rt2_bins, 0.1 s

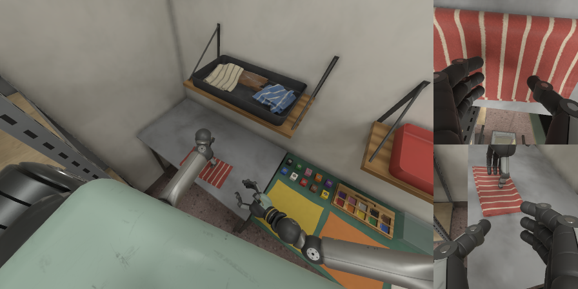R 388 15 140, 47 77 -43, 88 -40 25, 40, tips 0 -30 145, 23 28 147, 0 28 147, -23 28 147. L 493 250 47, -1 1 -100, -16 -99 0, 59, tips 0 39 145, 23 -38 146, 0 -38 147, -23 -37 146. Base. Head 23 54. Camera 121 28 828, 53 23 -81, 39 -92 0

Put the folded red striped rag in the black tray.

0 128 128 128 128 128 128 173 128 128 128 128 128 128 128 128 128 128 128 128 128 128 126 128 128 128 136 128 128 128 128 128 128 128 128 128 128 128 128 128 128 128 128 128
